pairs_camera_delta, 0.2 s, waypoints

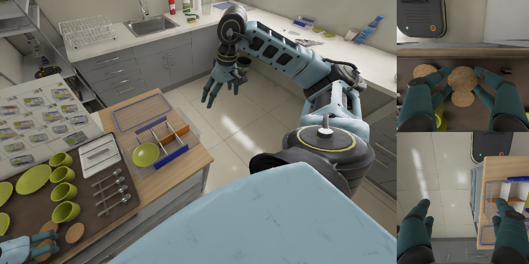R 85 -140 511, 0 56 83, -83 46 -31, 112, tips 19 -66 131, 19 66 131, -19 66 131, -19 -66 131. L -478 366 408, 0 56 83, -83 46 -31, 37, tips 19 26 130, 19 -27 131, -19 -27 131, -19 27 131. Base. Camera 578, 0 -55 -83

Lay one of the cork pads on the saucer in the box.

R: position x=+0 y=+0 z=+0 rotation rx=+0.1 ry=+0.0 rz=+0.0 ring ring_x=+0 ring_y=+0 ring_z=+0 | L: position x=+7 y=-35 z=-31 rotation rx=+0.0 ry=+1.7 rz=+2.5 grip=-15 thumb thumb_x=+0 thumb_y=-7 thumb_z=-2 index index_x=+0 index_y=+12 index_z=-3 middle middle_x=+0 middle_y=+12 middle_z=-3 ring ring_x=+0 ring_y=-13 ring_z=-3 | base forward=+0 left=+0 turn_left=+0.0
